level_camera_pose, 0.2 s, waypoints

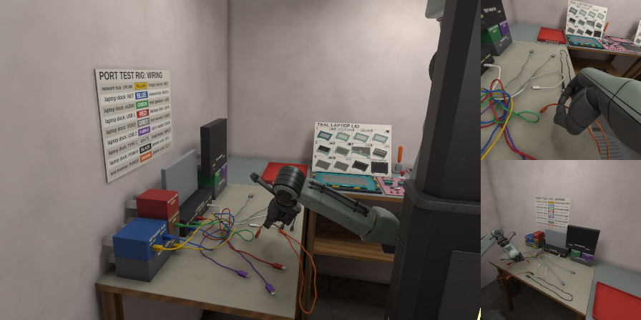R 101 476 919, -36 91 21, 57 4 82, 0, tips 23 46 129, 25 63 131, 8 54 76, -14 51 67. Base. Camera 545, 0 27 96, 100 -1 0
R525619480464591521557504582000t500500500i500500500m500500500r500500500 B500500500

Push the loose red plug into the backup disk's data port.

R518620491464591522558504581000t501508496i502493496r501499501
